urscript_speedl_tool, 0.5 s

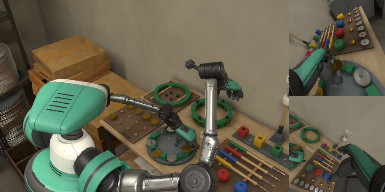R 240 690 856, 0 100 0, 73 0 68, 96, tips 15 -12 123, 21 106 124, 4 106 125, -13 107 122, -28 104 102. L 133 1059 973, 0 100 0, -92 0 39, 23, tips 17 -21 107, 16 -73 108, 6 -43 69, -10 -41 61, -22 -40 55. Base. Camera 1107, -4 60 80, 100 6 0

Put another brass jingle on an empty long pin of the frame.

speedl(in_tool([0.000, 0.000, 0.000, 0.00, 0.00, 0.00]), a=5) # right
rq_move(0) # right
set_thumb([0.000, 0.000, 0.000]) # right
set_index([0.000, 0.000, 0.000]) # right
set_middle([0.000, 0.000, 0.000]) # right
set_ring([0.000, 0.000, 0.000]) # right
set_little([0.000, 0.000, 0.000]) # right
speedl(in_tool([0.002, 0.001, 0.049, 0.00, 0.00, 0.00]), a=5) # left
rq_move(204) # left
set_thumb([0.000, 0.000, 0.000]) # left
set_index([0.000, 0.000, 0.000]) # left
set_middle([0.000, 0.000, 0.000]) # left
set_ring([0.000, 0.000, 0.000]) # left
set_little([0.000, 0.000, 0.000]) # left
set_base([0.000, 0.000, 0.000])
